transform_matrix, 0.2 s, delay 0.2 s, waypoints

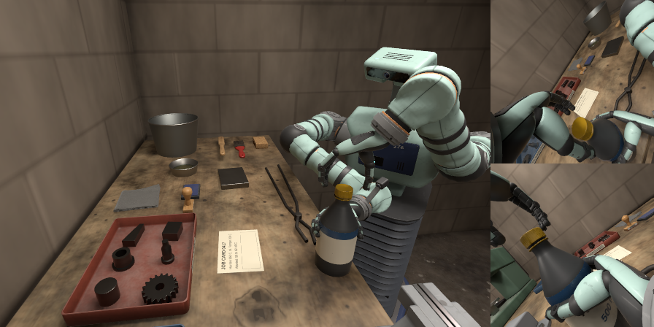R 663 25 96, 90 42 -8, 43 -90 1, 71, tips 19 1 105, 21 85 103, 6 83 106. L 654 19 212, 1 0 -100, -40 92 -1, 65, tips 13 -1 105, 20 -78 105, 5 -79 105. Camera 1140 152 455, -72 -57 -40, -62 78 -1
right matrix: 0.066 0.427 0.902 0.663 0.041 -0.904 0.425 0.025 0.997 0.009 -0.077 0.096; gripper: 0.071; thumb: 0.019 0.001 0.105; index: 0.021 0.085 0.103; middle: 0.006 0.083 0.106
left matrix: -0.916 -0.401 0.009 0.654 -0.401 0.916 -0.003 0.019 -0.007 -0.007 -1.000 0.212; gripper: 0.065; thumb: 0.013 -0.001 0.105; index: 0.020 -0.078 0.105; middle: 0.005 -0.079 0.105

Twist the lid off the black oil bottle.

right matrix: 0.073 0.426 0.902 0.664 0.027 -0.905 0.425 0.026 0.997 -0.007 -0.078 0.082; gripper: 0.056; thumb: 0.016 0.046 0.099; index: 0.017 0.059 0.105; middle: 0.004 0.064 0.104
left matrix: -0.916 -0.401 0.005 0.656 -0.401 0.916 -0.004 0.020 -0.003 -0.006 -1.000 0.196; gripper: 0.054; thumb: 0.013 -0.007 0.104; index: 0.020 -0.074 0.106; middle: 0.005 -0.072 0.105
